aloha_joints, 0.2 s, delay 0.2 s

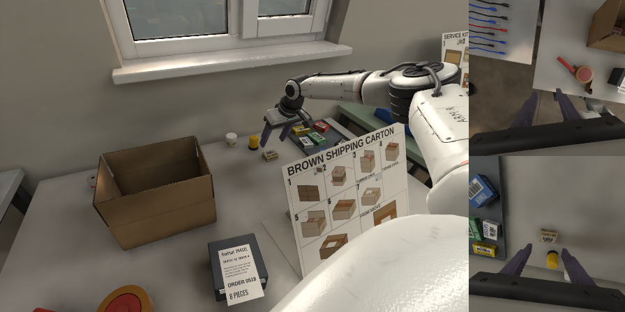R joints 94 61 -118 57 103 -51 7, 580 -581 88, 33 -8 -94, 22 97 0, 77. L joints 111 60 -82 110 109 -109 -124, 389 280 337, 0 0 -100, 2 -100 0, 49. Torso joints 380. Base. Head -38 40. Camera 137 -52 579, 60 -47 -65, -61 -79 0
[1.931, 1.041, -1.438, 1.927, 1.911, -1.911, -2.165, 0.38, 1.639, 1.067, -2.066, 0.994, 1.801, -0.884, 0.118, 0.60, 0.380, 0.000, 0.000, 0.000, -0.659, 0.702]

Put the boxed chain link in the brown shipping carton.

[1.930, 1.040, -1.438, 1.927, 1.910, -1.911, -2.165, 0.38, 1.597, 1.051, -2.057, 0.967, 1.814, -0.857, 0.105, 0.60, 0.380, 0.000, 0.000, 0.000, -0.658, 0.701]
